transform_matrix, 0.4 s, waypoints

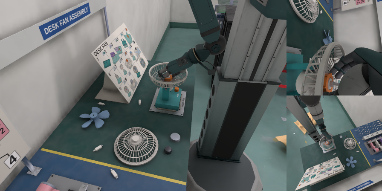R 26 -374 153, -46 -37 -81, 54 -84 8, 41, tips 15 19 124, 21 75 125, 4 76 125. Base. Camera 728 -350 608, -76 -16 -63, -17 98 -4
matrix: 0.705 0.541 -0.460 0.026 0.399 -0.837 -0.374 -0.374 -0.587 0.080 -0.806 0.153; gripper: 0.041; thumb: 0.015 0.019 0.124; index: 0.021 0.075 0.125; middle: 0.004 0.076 0.125
base: 0.000 0.000 0.000

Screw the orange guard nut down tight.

matrix: 0.963 0.169 -0.212 0.024 0.151 -0.984 -0.099 -0.377 -0.225 0.064 -0.972 0.153; gripper: 0.039; thumb: 0.015 0.018 0.124; index: 0.021 0.076 0.125; middle: 0.004 0.068 0.125
